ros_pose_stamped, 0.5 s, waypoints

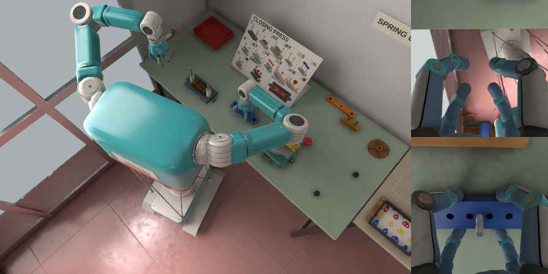R 413 -242 20, 1 0 -100, -89 -46 -1, 55, tips 0 -34 123, 34 0 123, 0 34 123, -35 0 123. L 362 167 285, 0 0 -100, 43 -90 0, 36, tips 0 25 123, 25 0 123, 0 -25 123, -24 0 123. Base. Camera -244 -427 1258, 33 23 -92, 45 -89 -6
right_pose: {position: {x: 0.4127, y: -0.2415, z: 0.0202}, orientation: {x: -0.853, y: 0.521, z: -0.003, w: 0.003}}
right_gripper: {position: 0.0551}
right_thumb: {thumb_x: 0.0000, thumb_y: -0.0343, thumb_z: 0.1227}
right_index: {index_x: 0.0345, index_y: 0.0000, index_z: 0.1230}
right_middle: {middle_x: 0.0000, middle_y: 0.0343, middle_z: 0.1228}
right_ring: {ring_x: -0.0346, ring_y: 0.0000, ring_z: 0.1227}
left_pose: {position: {x: 0.3616, y: 0.1669, z: 0.2846}, orientation: {x: -0.975, y: -0.222, z: 0.002, w: 0.002}}
left_gripper: {position: 0.0361}
left_thumb: {thumb_x: 0.0000, thumb_y: 0.0246, thumb_z: 0.1232}
left_index: {index_x: 0.0248, index_y: 0.0000, index_z: 0.1234}
left_middle: {middle_x: 0.0000, middle_y: -0.0249, middle_z: 0.1232}
left_ring: {ring_x: -0.0245, ring_y: 0.0000, ring_z: 0.1233}
base: {forward: 0.0000, left: 0.0000, turn_left: 0.000}

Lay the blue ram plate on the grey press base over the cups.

right_pose: {position: {x: 0.4127, y: -0.2418, z: 0.0496}, orientation: {x: -0.853, y: 0.522, z: -0.003, w: 0.003}}
right_gripper: {position: 0.0402}
right_thumb: {thumb_x: 0.0000, thumb_y: -0.0253, thumb_z: 0.1208}
right_index: {index_x: 0.0207, index_y: 0.0000, index_z: 0.1193}
right_middle: {middle_x: 0.0000, middle_y: 0.0225, middle_z: 0.1196}
right_ring: {ring_x: -0.0222, ring_y: 0.0000, ring_z: 0.1194}
left_pose: {position: {x: 0.3612, y: 0.1671, z: 0.2848}, orientation: {x: -0.975, y: -0.222, z: 0.001, w: 0.002}}
left_gripper: {position: 0.0362}
left_thumb: {thumb_x: 0.0000, thumb_y: 0.0248, thumb_z: 0.1235}
left_index: {index_x: 0.0249, index_y: 0.0000, index_z: 0.1237}
left_middle: {middle_x: 0.0000, middle_y: -0.0251, middle_z: 0.1235}
left_ring: {ring_x: -0.0251, ring_y: 0.0000, ring_z: 0.1235}
base: {forward: -0.0001, left: 0.0000, turn_left: -0.001}
